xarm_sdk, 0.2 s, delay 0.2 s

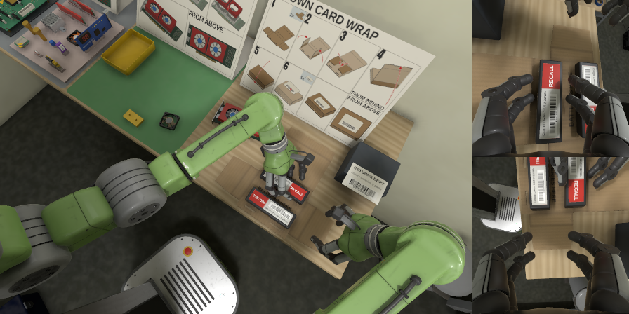R 508 -129 71, -7 30 -95, 97 23 0, 56, tips 18 -36 147, 18 36 146, -18 36 146, -18 -35 146. L 533 17 33, 0 -56 -83, -96 -24 17, 55, tips 18 35 146, 18 -36 146, -18 -36 146, -18 35 146. Base. Camera 297 -10 717, 24 25 -94, 76 -65 2
right.set_servo_cartesian([508.2, -129.4, 71.2, -180.0, -18.1, 103.6])
right.set_gripper_position(376)
right.move_thumb(18.4, -35.8, 146.9)
right.move_index(18.4, 36.0, 146.2)
right.move_middle(-18.4, 35.8, 146.4)
right.move_ring(-18.4, -35.2, 146.2)
left.set_servo_cartesian([533.1, 16.9, 33.3, 168.6, -32.4, -69.6])
left.set_gripper_position(373)
left.move_thumb(18.4, 35.5, 146.5)
left.move_index(18.4, -35.8, 146.3)
left.move_middle(-18.4, -35.8, 146.5)
left.move_ring(-18.4, 35.1, 146.1)
base.move(0.0, 0.0, 0.0)

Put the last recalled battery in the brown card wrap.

right.set_servo_cartesian([508.8, -129.3, 70.9, -179.9, -18.1, 103.6])
right.set_gripper_position(378)
right.move_thumb(18.4, -36.0, 146.9)
right.move_index(18.4, 35.4, 146.3)
right.move_middle(-18.4, 36.1, 146.4)
right.move_ring(-18.4, -35.5, 146.3)
left.set_servo_cartesian([518.4, 13.6, 39.8, 157.3, -30.9, -63.8])
left.set_gripper_position(374)
left.move_thumb(18.4, 35.4, 146.4)
left.move_index(18.4, -36.2, 146.4)
left.move_middle(-18.4, -35.9, 146.6)
left.move_ring(-18.4, 34.6, 146.1)
